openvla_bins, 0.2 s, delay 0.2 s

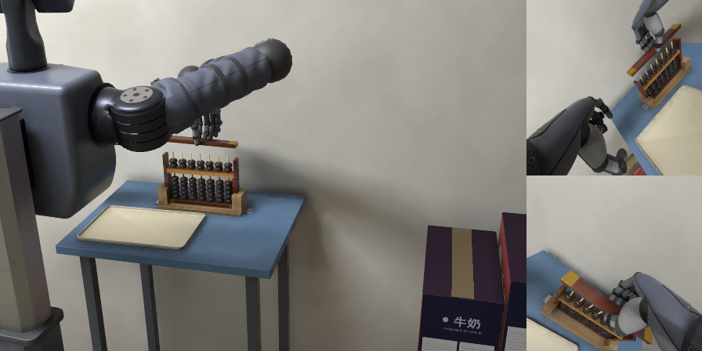R -177 -103 1899, -3 92 40, 22 -38 90, 19, tips 15 30 124, 21 64 125, 4 64 125, -12 63 121, -28 62 109. L -434 -93 1850, 3 92 39, -48 35 -80, 40, tips 15 -9 115, 15 -85 117, 6 -44 74, -10 -40 66, -22 -40 59. Camera 1707, -2 -92 -39

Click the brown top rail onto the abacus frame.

128 135 131 128 128 128 13 128 128 128 128 128 128 128 128 128 128 128 128 128 128 128 128 128 128 128 128 128 105 128 128 128 128 128 128 128 128 128 128 128 128 128 128 128
